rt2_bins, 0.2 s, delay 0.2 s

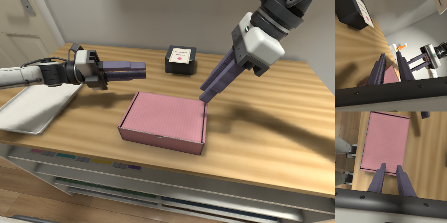R 448 -30 136, 1 42 -91, 100 -3 0, 29. L 537 163 118, 30 -95 -5, -28 -13 95, 29. Base. Head 10 48. Camera 148 14 382, 66 12 -74, 17 -98 0

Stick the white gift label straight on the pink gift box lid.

0 128 128 128 128 128 128 198 150 126 124 123 153 139 198 128 128 128 128 128
